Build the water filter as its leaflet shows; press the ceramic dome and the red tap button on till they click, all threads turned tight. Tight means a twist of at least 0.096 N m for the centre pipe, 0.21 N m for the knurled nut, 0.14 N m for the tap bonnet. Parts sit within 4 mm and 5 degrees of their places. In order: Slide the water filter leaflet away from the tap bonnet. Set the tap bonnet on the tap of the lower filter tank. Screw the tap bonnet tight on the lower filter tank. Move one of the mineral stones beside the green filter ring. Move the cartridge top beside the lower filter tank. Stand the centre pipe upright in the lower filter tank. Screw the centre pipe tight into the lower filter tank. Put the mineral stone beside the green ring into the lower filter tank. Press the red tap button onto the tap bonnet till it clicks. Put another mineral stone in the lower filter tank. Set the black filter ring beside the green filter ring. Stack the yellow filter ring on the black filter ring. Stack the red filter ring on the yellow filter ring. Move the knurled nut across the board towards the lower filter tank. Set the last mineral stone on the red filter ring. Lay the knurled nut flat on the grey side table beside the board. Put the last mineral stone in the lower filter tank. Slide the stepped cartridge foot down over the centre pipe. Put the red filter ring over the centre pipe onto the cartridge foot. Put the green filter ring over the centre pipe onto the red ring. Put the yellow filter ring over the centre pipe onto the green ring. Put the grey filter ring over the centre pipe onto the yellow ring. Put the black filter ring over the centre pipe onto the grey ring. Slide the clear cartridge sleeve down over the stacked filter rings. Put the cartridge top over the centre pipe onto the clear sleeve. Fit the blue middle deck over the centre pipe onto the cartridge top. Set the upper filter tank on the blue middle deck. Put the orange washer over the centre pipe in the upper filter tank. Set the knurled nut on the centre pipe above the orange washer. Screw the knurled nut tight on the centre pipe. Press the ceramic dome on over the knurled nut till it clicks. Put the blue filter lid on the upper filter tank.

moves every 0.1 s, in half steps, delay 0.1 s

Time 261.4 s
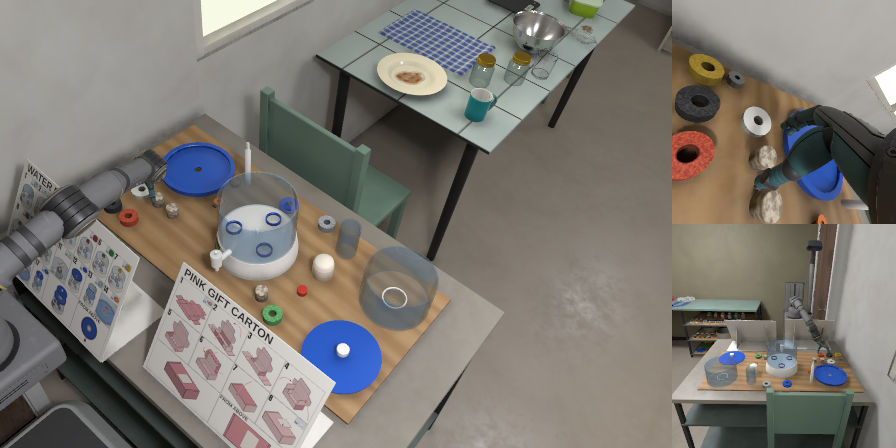C549 R403815539500600500480500598071t513497605i520582606m506581606e390737445

B499512500
B499511500
B499511500
B499511500
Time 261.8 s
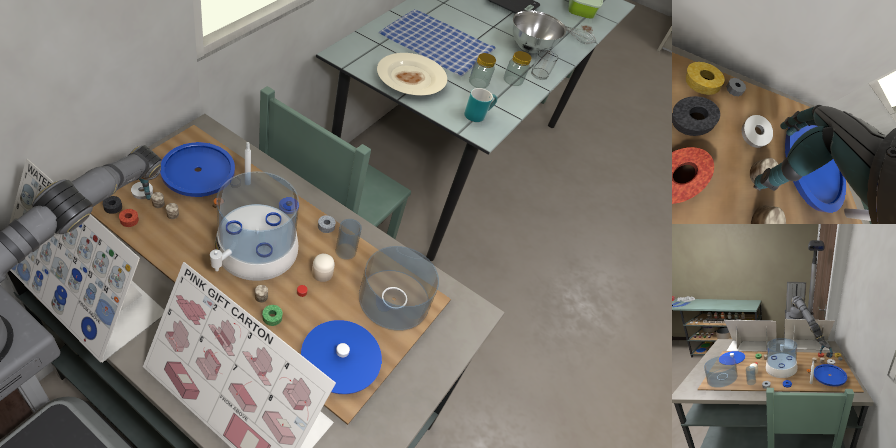C549 R399815542500600500480500598071t513497605i520582606m506581606e386737448

B499510500
B499509500
B500509500
B500509500
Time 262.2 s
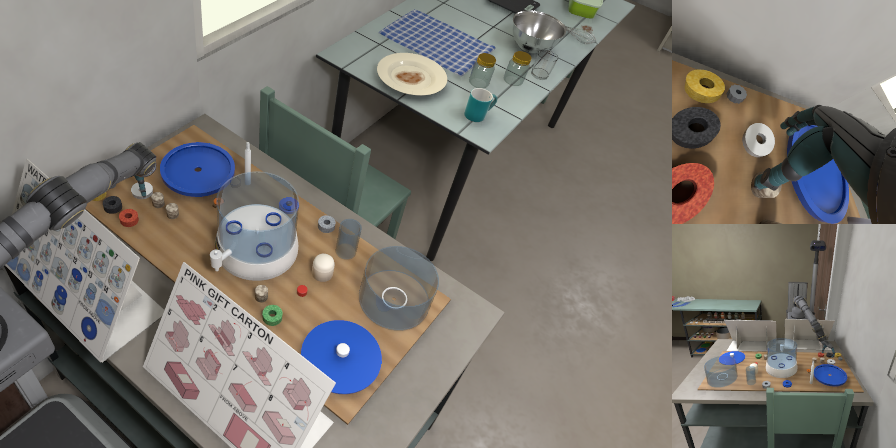C549 R396815544500600500480500598071t513497605i520582606m506581606e383737450

B500508500
B499507500
B499506500
B499505500
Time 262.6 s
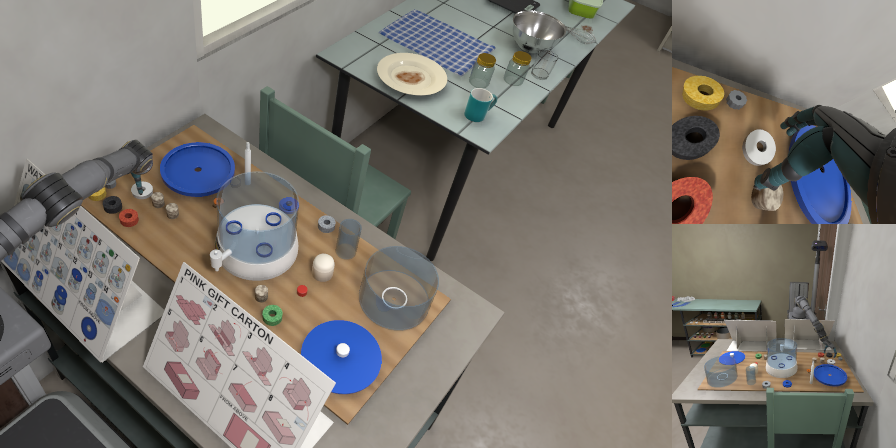C549 R393815546500600500480500598071t513497605i520582606m506581606e380737452

B500504500
B500504500
hold
hold
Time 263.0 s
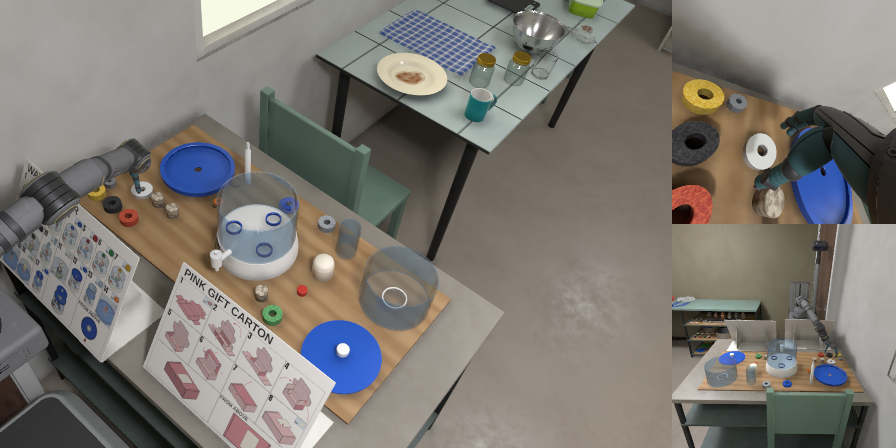C549 R391815547500600500480500598071t513497605i520582606m506581606e378737453

hold
hold
hold
hold
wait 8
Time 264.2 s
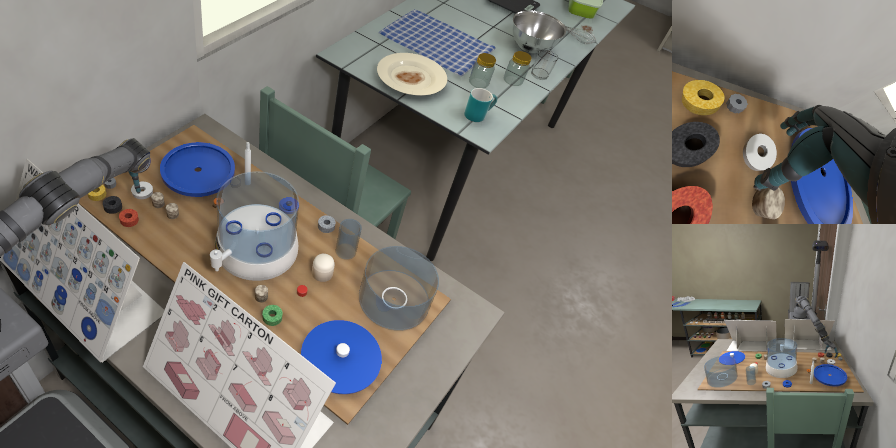C549 R391815547500600500480500598071t513497605i520582606m506581606e378737453

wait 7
B503500501
B508500501
B511500502
hold
hold
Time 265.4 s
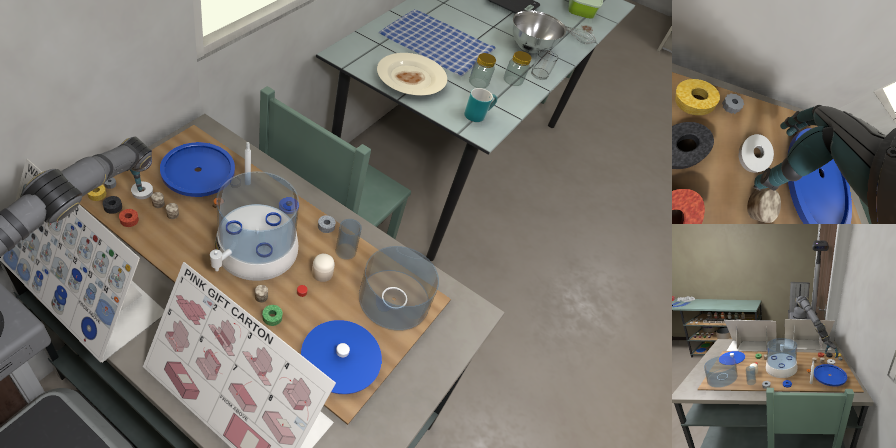C549 R392815549500600500480500598071t513497605i520582606m506581606e380737455

hold
hold
hold
hold
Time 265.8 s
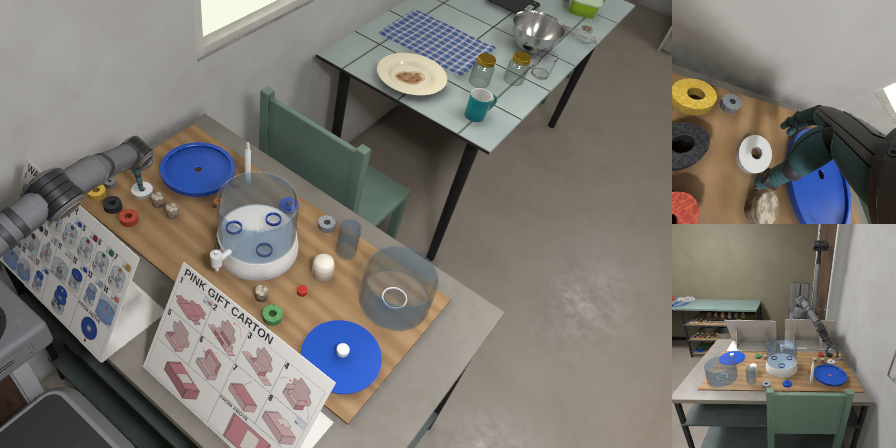C549 R392815550500600500480500598071t513497605i520582606m506581606e380737456

R498502502
R495508505
R493520505
R493528505
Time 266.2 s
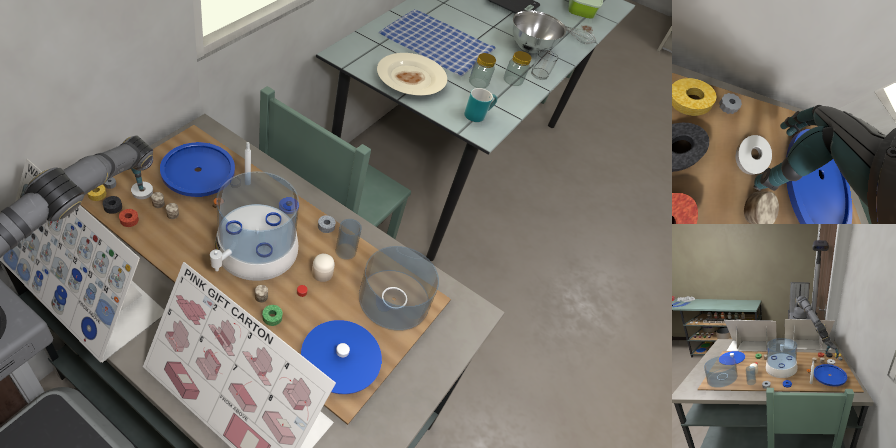C549 R392815550500600500480500598071t513497605i520582606m506581606e380738456

R496524504
R498516502
hold
hold
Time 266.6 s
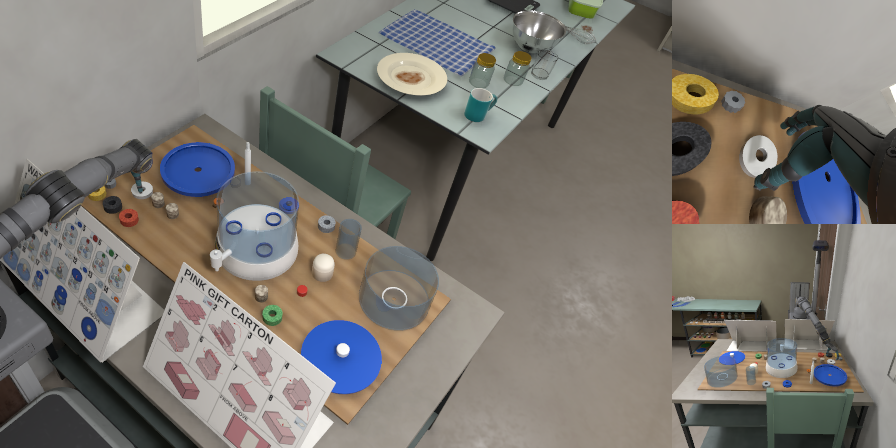C549 R391819551500600500480500598071t513497605i520582606m506581606e379740457

hold
R500508500502502500500
R500518500
R500530498
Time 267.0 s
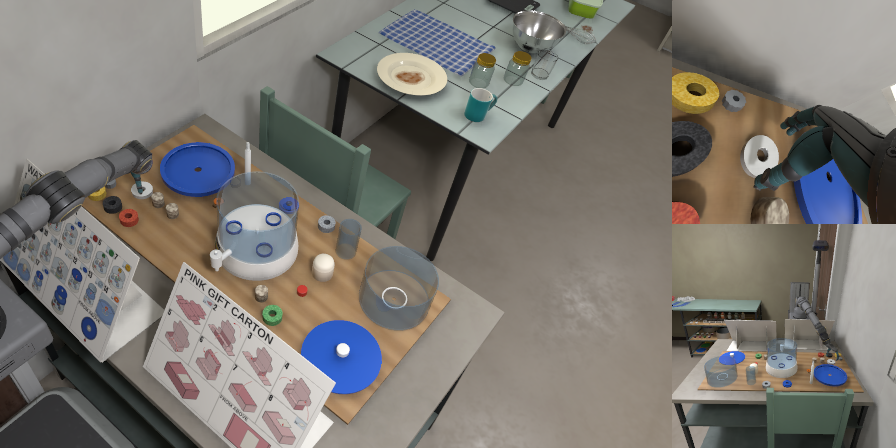C549 R391820551500600500480500598071t513497605i520582606m506581606e379741457

R500536498
R500540498
R500540500
R500530500
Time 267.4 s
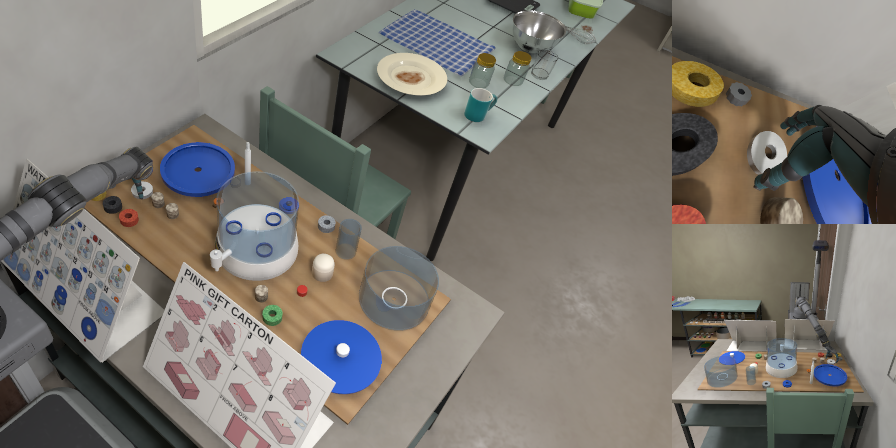C549 R391826551500600500481500598071t513497605i520582606m506581606e379744458

hold
hold
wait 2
Rt500504500i500497500m500496500
hold
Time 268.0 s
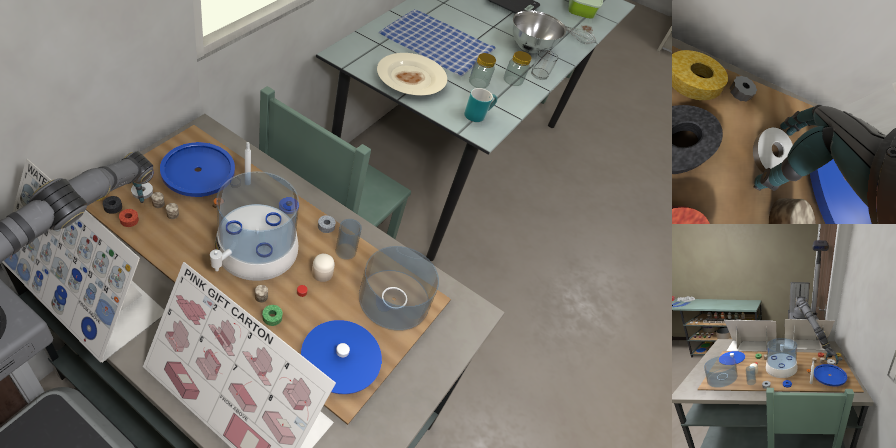C549 R391829551500600500481500598071t513497605i520582606m506581606e378747458

Ri500497500m500496500
Rt500503500i500497500m500495500
hold
Rt500503500i500497500m500495500
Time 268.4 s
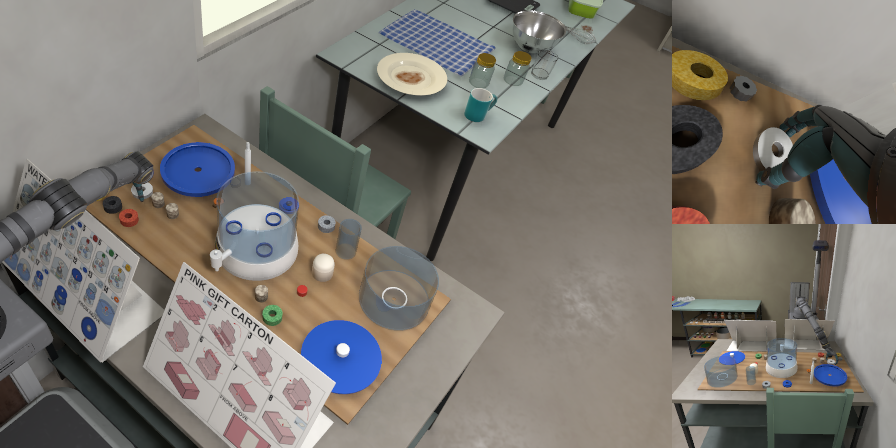C549 R391829551500600500481500598063t513502605i520578606m506576606e378747458

Ri500497500m500495500
Rt499503500m500495500
Rt499498500i500497500m500500499
Ri500497500
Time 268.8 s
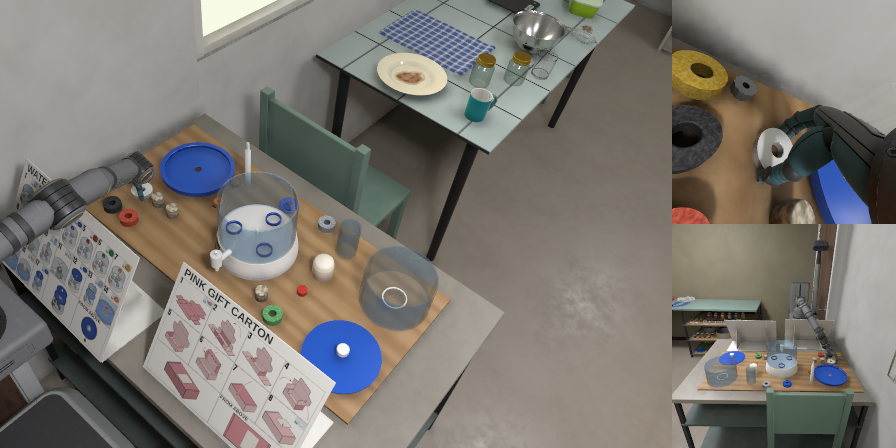C549 R391829551500600500481500598057t513503605i520574606m506572606e378747458

Ri500497500
Rt500498499i500497499
Rt500498500i500496500
Ri500495500
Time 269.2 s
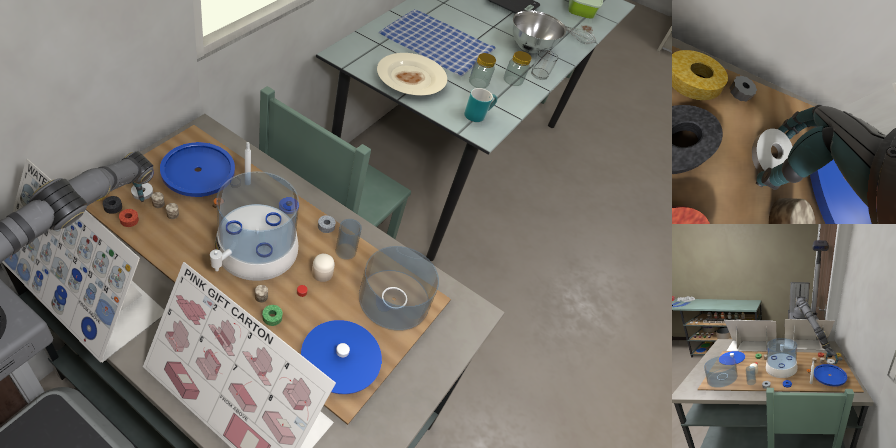C549 R391829551500600500481500598058t512500604i520570605m506572605e378747458

Ri500495500
Ri499500500
Rt501506500i499499499m500498500
Rt501511501i499498500m500496500
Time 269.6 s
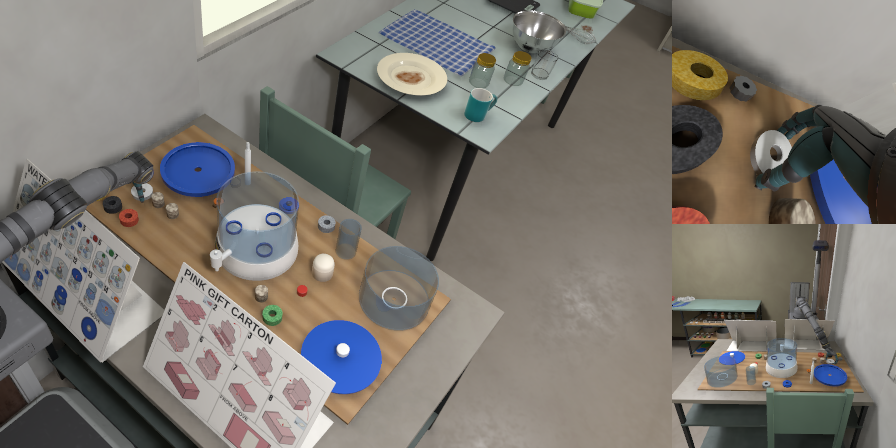C549 R391829551500600500481500598059t512498605i520567606m506572605e378747458

Rt501512501i500495500m500495500
Rt500509501i500494500
Rt500509500i500491499m500496499
hold
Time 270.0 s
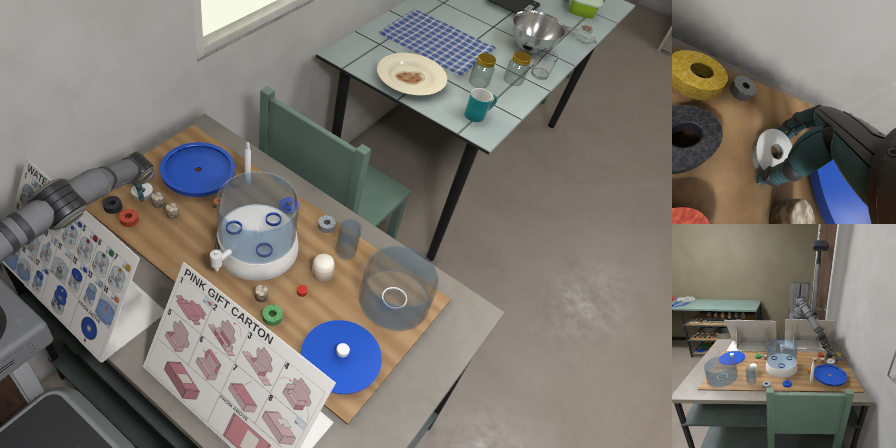C549 R391829551500600500481500598054t513502605i520569606m506570605e378747458

hold
Ri499493499m500497500
hold
hold
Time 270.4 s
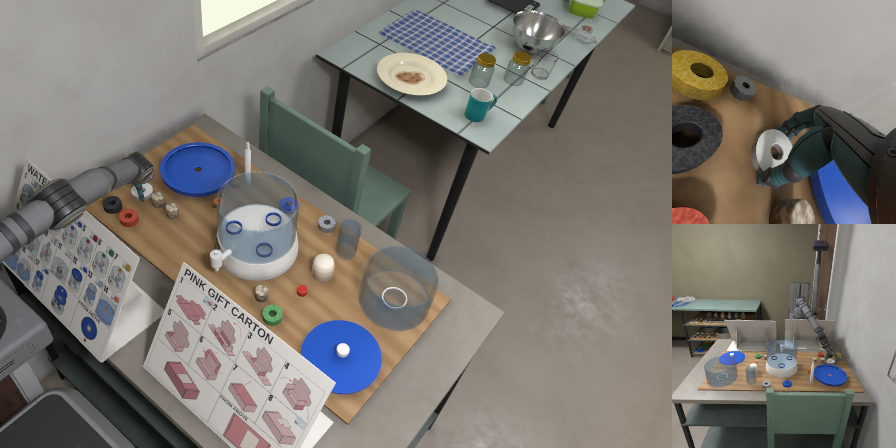C549 R391829551500600500481500598054t512501605i520568605m506569605e378747458

R500478498
R502456496
R512428482500504500500
R524412463500508500500
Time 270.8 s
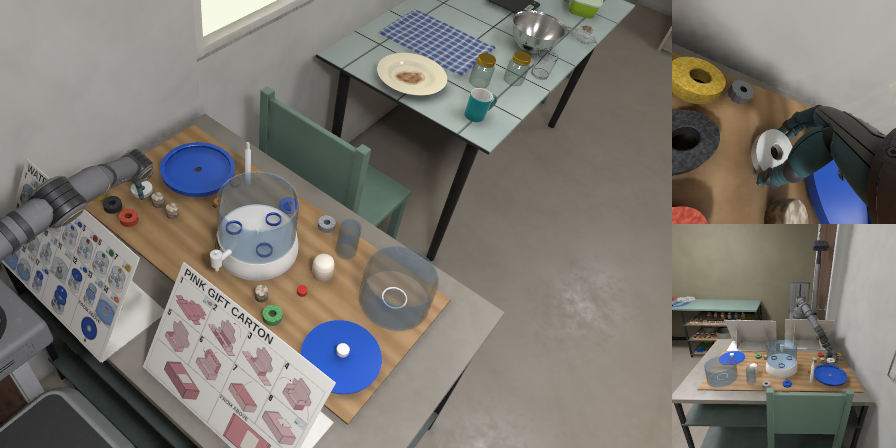C549 R391826551500600501481500598054t512501605i520568605m506569605e379745458

R543410435500514500500
R558416409500518500500
R570426391500522500500
R573430383498522502500
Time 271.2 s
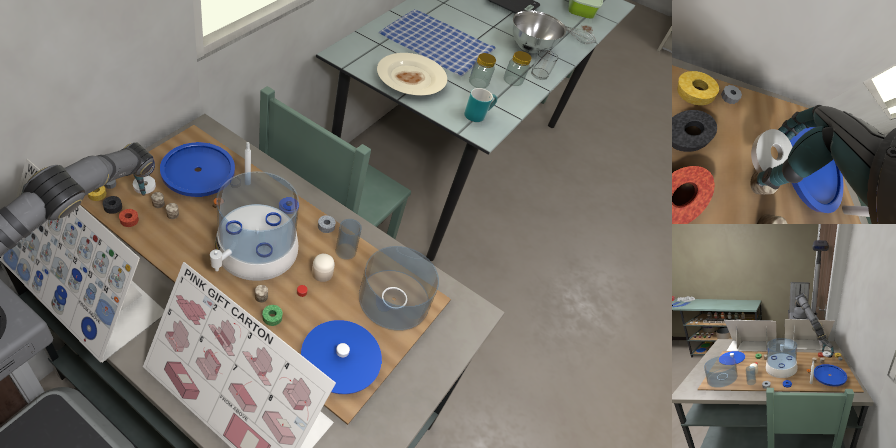C549 R397812541501600501488499599054t512501605i520568605m506569605e383730451

R574432380498524502500
R574434378498524502500
R574434380498524500500
R574434380498524500500
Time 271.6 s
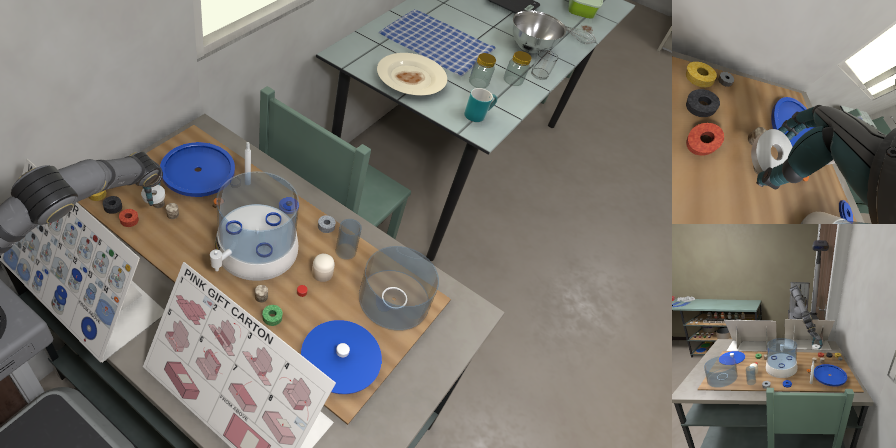C549 R407803525500600501499499600054t512501605i520568605m506569605e386716436

R574434380498524500500
R574434380498524500500
R575434382500524502500
R575434382500524502500
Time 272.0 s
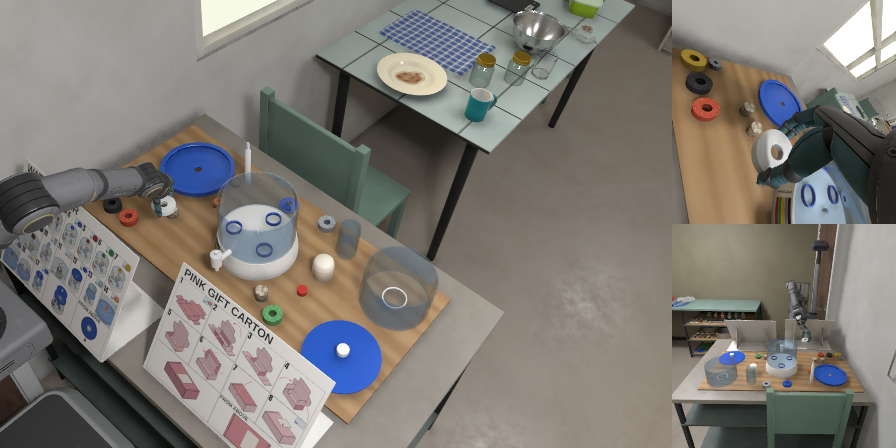C549 R420791504500600500514500599054t512501605i520568605m506569605e385706421

R575434382500524502500
R575434382498522500500
R575434382498522500500
R577434382498524500500
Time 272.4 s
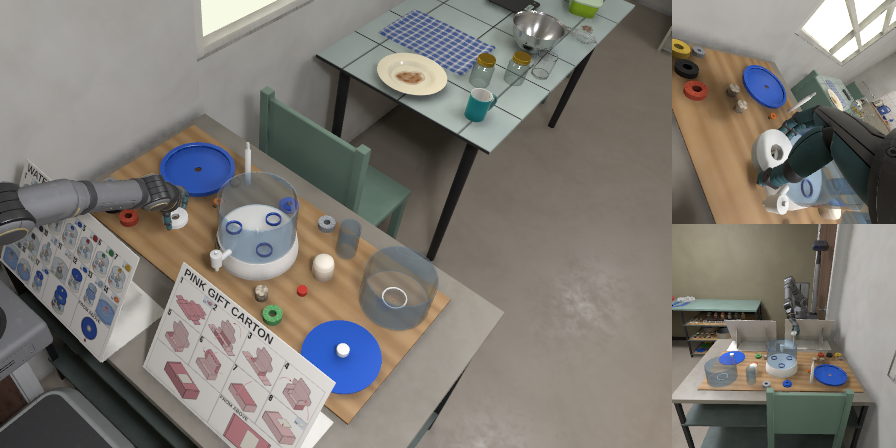C549 R430782488500600501525499597054t512501605i520568605m506569605e381699409

R575434382500524502500
R575432382500524500500
R574432380500524500500
R574436380498524500500
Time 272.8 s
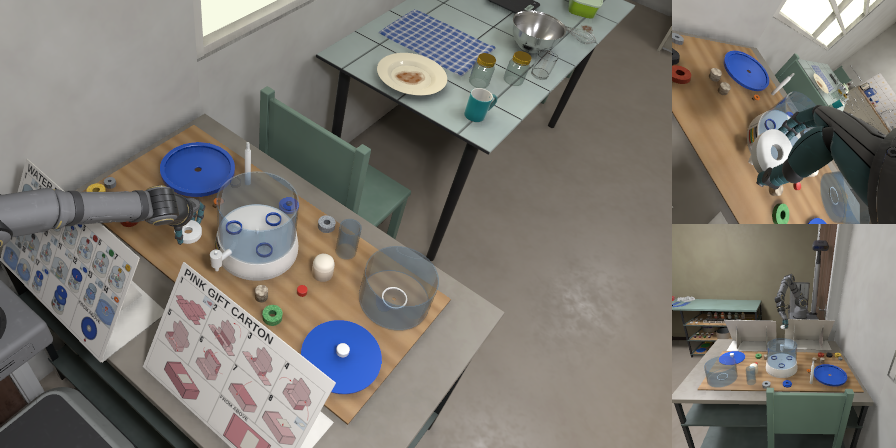C549 R443771467500600501538500592054t512501605i520568605m506569605e376696402

R576442380498524500500
R578452378498526502500
R580466376500526502500
R583480371500526500500
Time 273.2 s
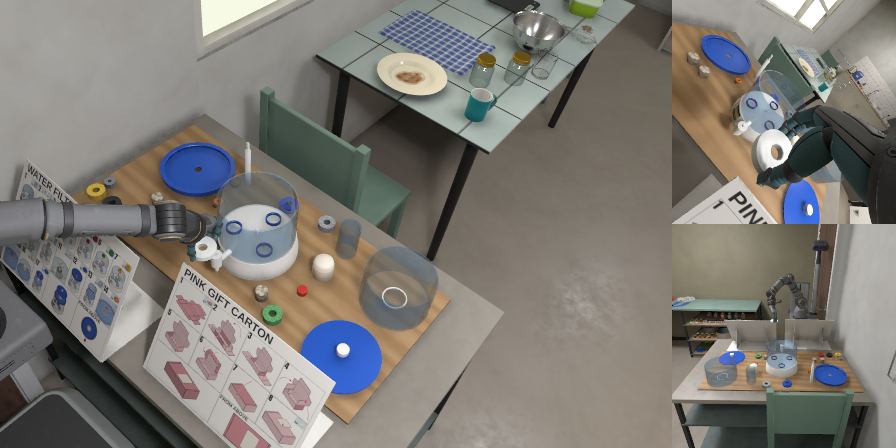C549 R455762448499600500550500586054t512501605i520568605m506569605e374695397

R583490371500526500500
R583494369498526500500
R583496371498528500500
R581498372498528500500
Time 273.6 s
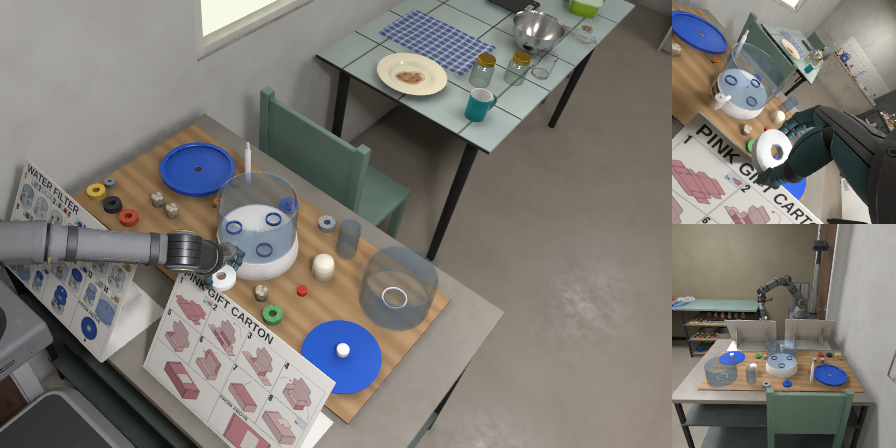C549 R467760428499600500562501578054t512501605i520568605m506569605e377699393

R575498382500526500500
R566500396500522500500
R553500417500516500500
R539500439500512500500
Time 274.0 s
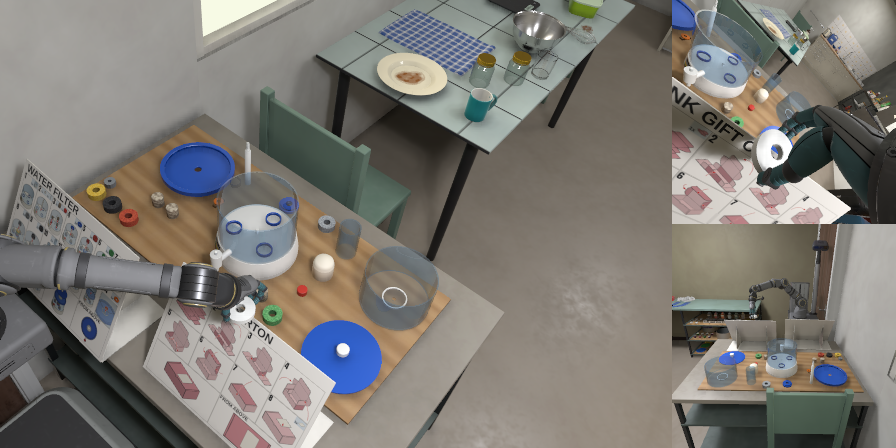C549 R479760410498600501572501569054t512501605i520568605m506569605e384705389

R524500463
hold
R504498496498502498500
hold
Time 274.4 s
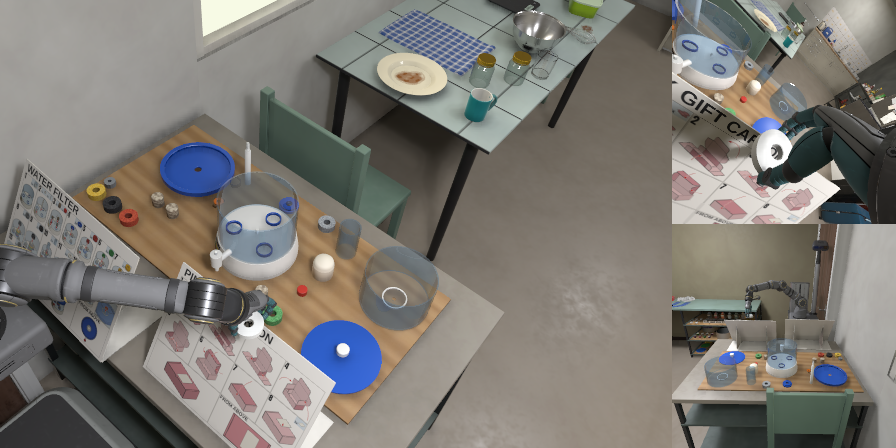C549 R482760403498600501575501567054t512501605i520568605m506569605e388710387

R500498502
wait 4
R498500504
hold
hold
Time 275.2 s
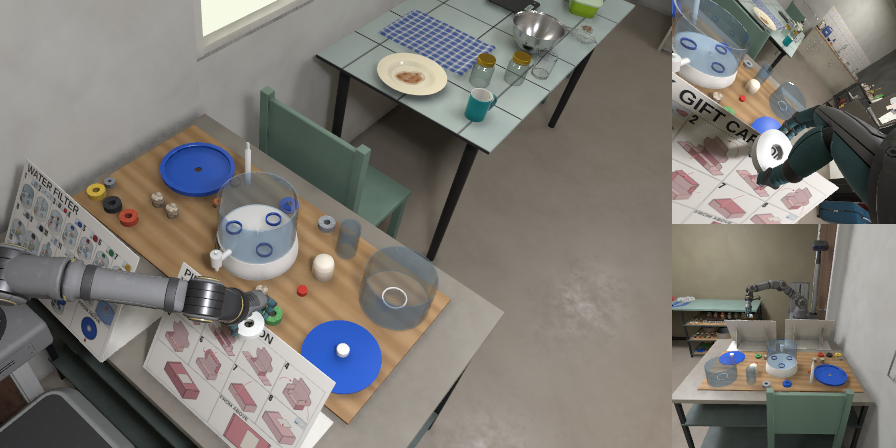C549 R482760403499600500575501566054t512501605i520568605m506569605e387710387

hold
hold
B500499500
B500495500
B499489500
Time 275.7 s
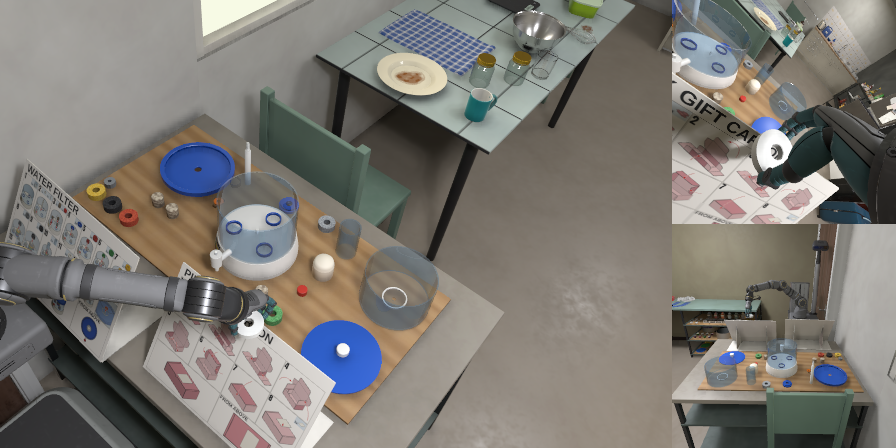C549 R482760404499600500575501566054t512501605i520568605m506569605e387710387

B498482500
B497476500
B497470500
B497465500
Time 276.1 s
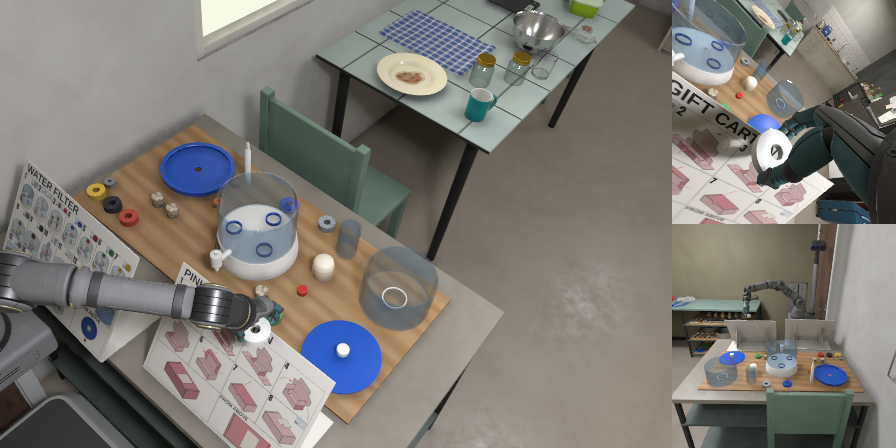C549 R487760399499600500575501566054t512501605i520568605m506569605e392710383

B496459500
B495454500
B495449500
B495445500
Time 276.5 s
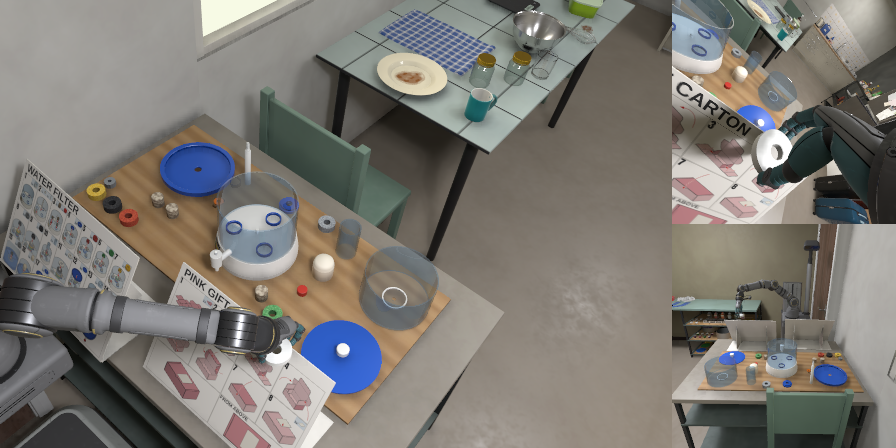C549 R499760388499600500575501566054t512501605i520568605m506569605e404710372

B494440500
B494436500
B494433500
B493430499
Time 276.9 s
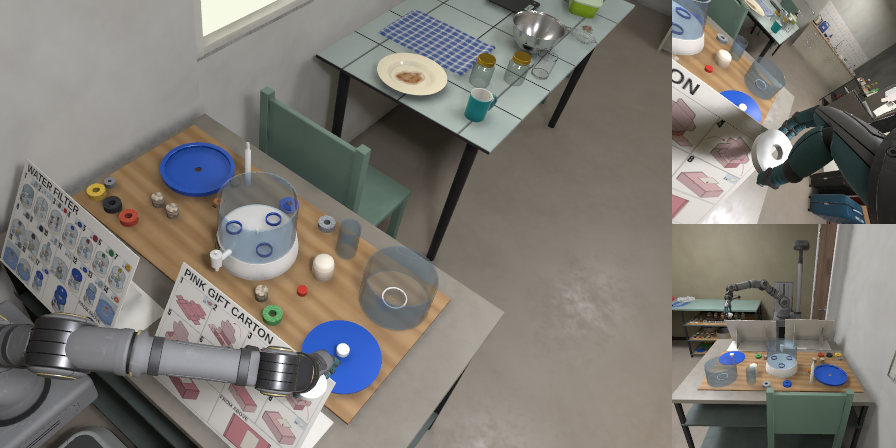C549 R516760371499600500575501566054t512501605i520568605m506569605e421710355

B493428499
B493425500
B493424500
Rt502510500i500494500m499497499 B492422500
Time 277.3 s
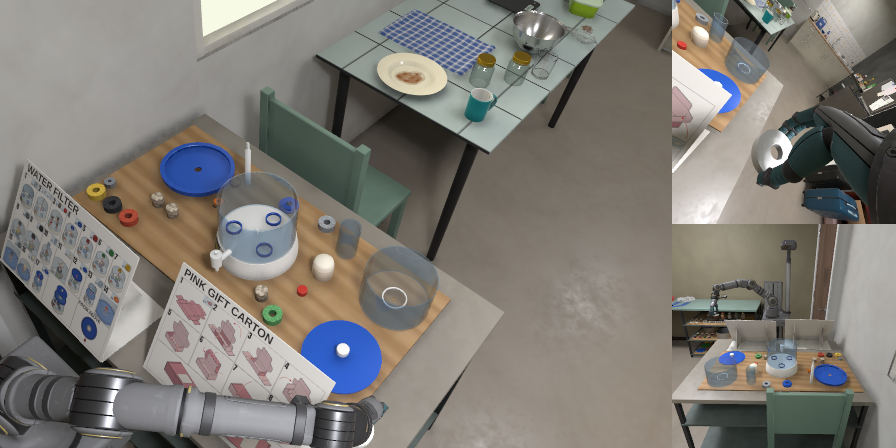C549 R535760353499600500575501566054t512501605i520568605m506569605e442710334

B492422500
B492422500
B492423500
B493423500
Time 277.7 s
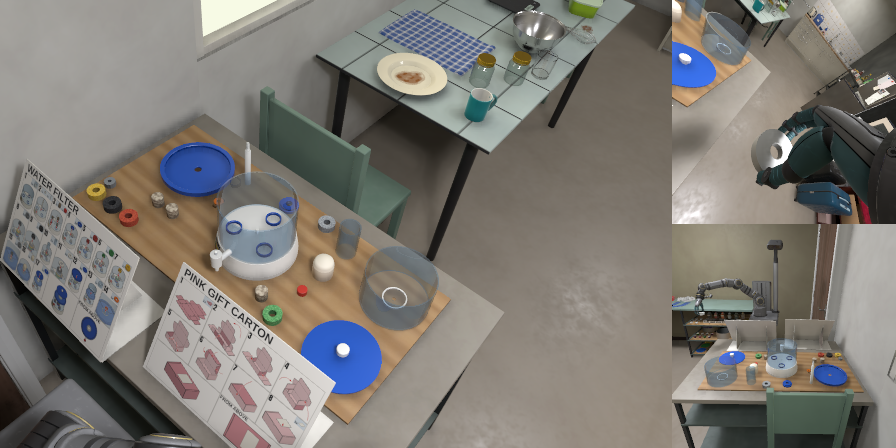C549 R558760330499600500575501566054t513502605i521568605m505569604e465710312

Rt500510501m500498500 B493424500
B493426500
B493429500
B493432500
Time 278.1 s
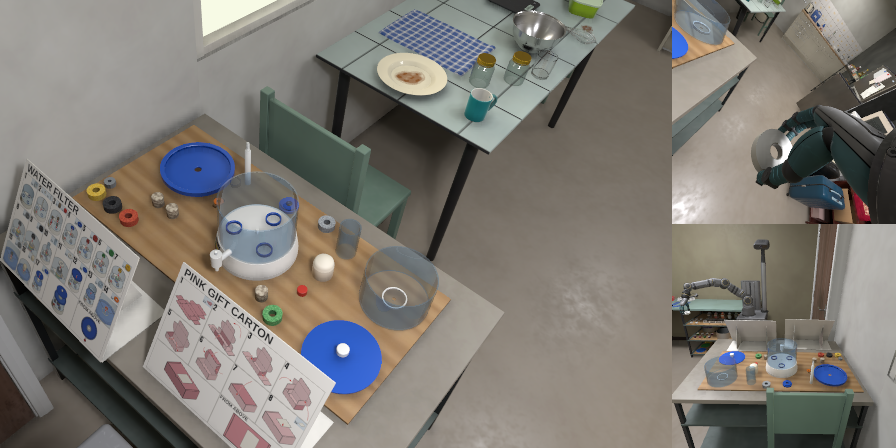C549 R583760306499600500575501566054t513502605i521568605m505569605e488710290

B494435499
B494439500
Rt499509500m500497500 B494443500
B495447500
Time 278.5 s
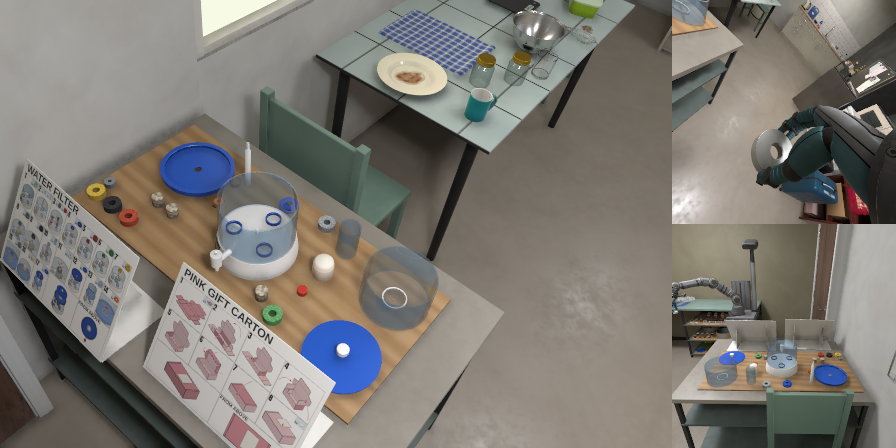C549 R603760287499600500575501566054t513502605i521568605m505569605e507710271

B495451500
B496457500
B496462500
B497468500
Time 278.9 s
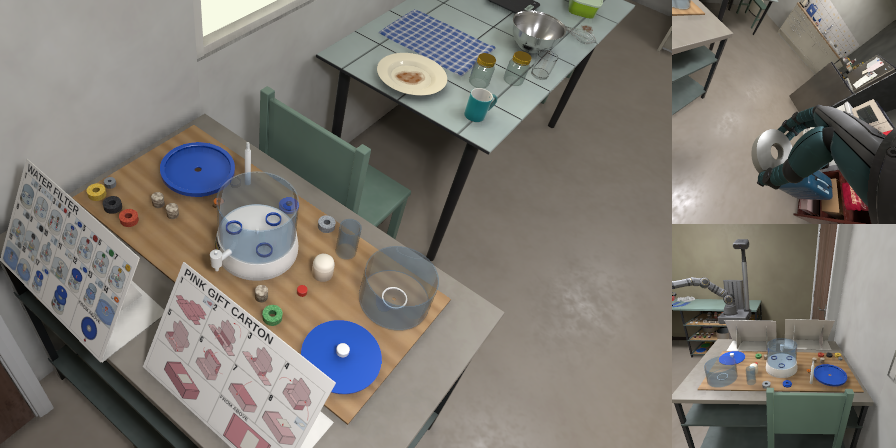C549 R617760272499600500575501566054t512502605i521568605m505569605e522710257

B497474500
B498480500
B499486500
Rt502510500 B500492500
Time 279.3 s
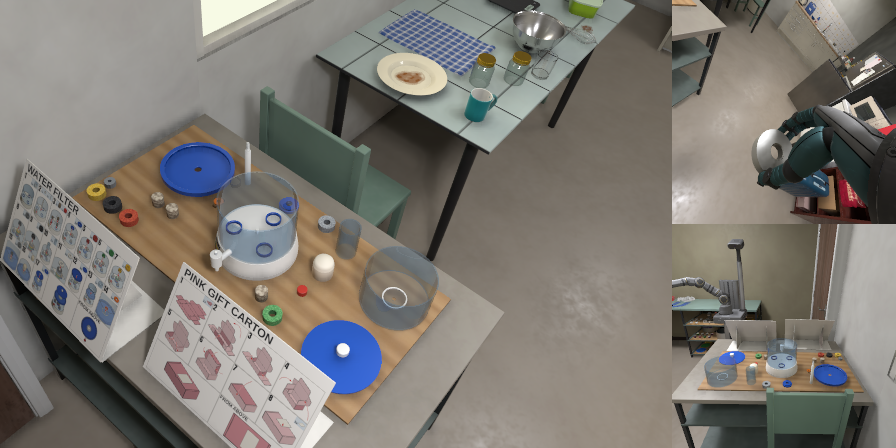C549 R625760264499600500575501566054t511502605i521568605m505569605e530710249

B500496501
B500497505
B500494512
B500489520
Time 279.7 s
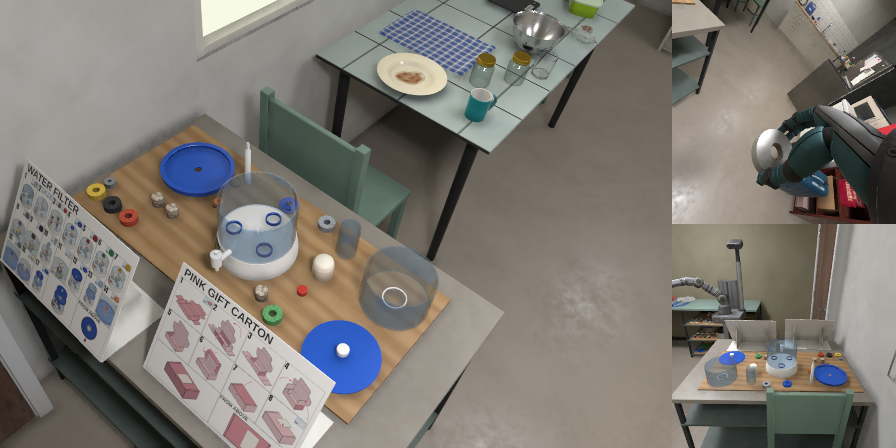C549 R627760264499600500575501566054t512502604i521568605m505569605e532710247

B500484527
B500481533
B501477540
B501474547
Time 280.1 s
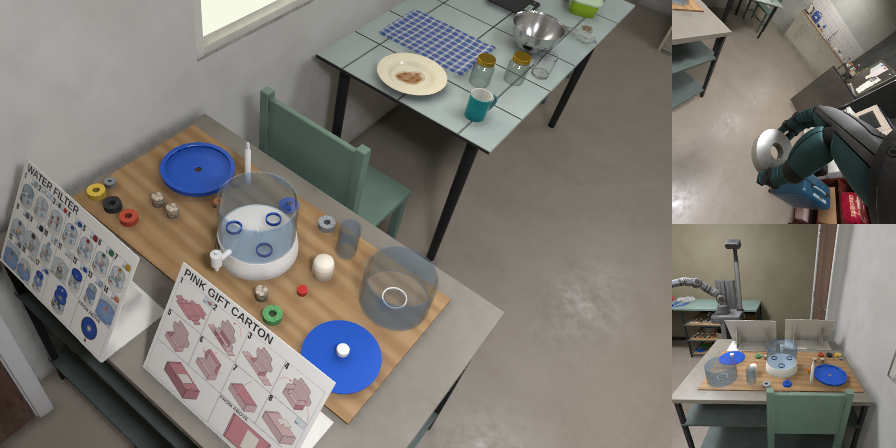C549 R631760271499600500570501572054t513502604i521568605m505569605e537710248

B502470553
B502467559
B502464564
B502461569
